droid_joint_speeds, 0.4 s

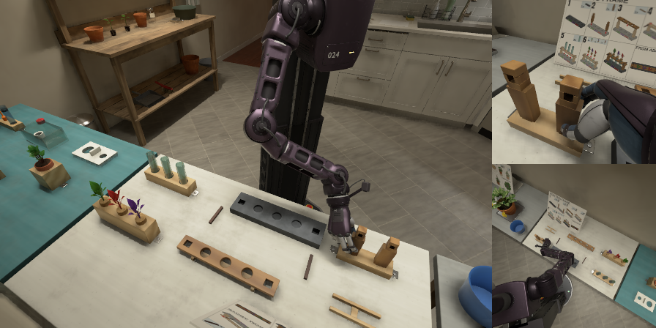R joints 30 31 -77 84 -15 -58 143, 496 -107 70, 40 39 -83, 69 -72 0, 25, tips 13 22 104, 20 59 105, 5 59 105, -8 34 55, -18 33 50. Torso joints 866. Base. Camera 774 -529 724, -71 24 -66, 33 95 0

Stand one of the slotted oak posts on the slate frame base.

[0.00, -0.02, 0.00, -0.04, -0.01, 0.02, 0.01, 0.88, 0.003, 0.022, -0.005, 0.000, -0.014, -0.003, 0.000, -0.013, -0.004, 0.000, -0.001, -0.002, -0.001, 0.000, -0.004, 0.000, 0.000, 0.000, 0.000]
